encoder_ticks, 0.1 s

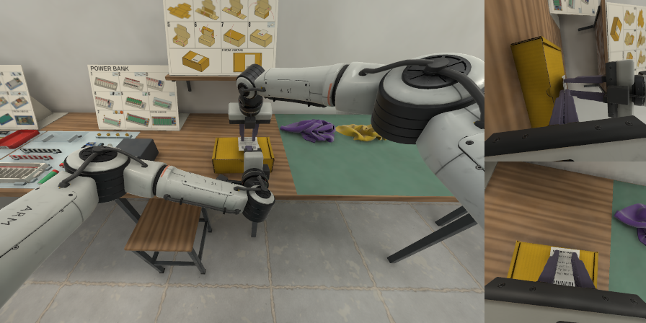R joints 104 0 -116 50 -81 63 50, 681 -23 90, 41 0 -91, 1 -100 0, 32. L joints 79 6 -107 97 0 -93 17, 599 -24 93, 98 4 -21, 21 1 98, 0. Torso joints 297. Base. Head 0 43. Camera 152 0 452, 73 0 -68, 0 -100 0
3232,2045,727,2622,1127,2769,2620,32,2945,2115,831,3155,2047,985,2243,0,297,0,0,2048,2048,2537

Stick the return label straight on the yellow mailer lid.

3225,2042,725,2615,1127,2767,2616,32,2945,2115,832,3155,2047,984,2243,13,297,0,0,2048,2047,2537
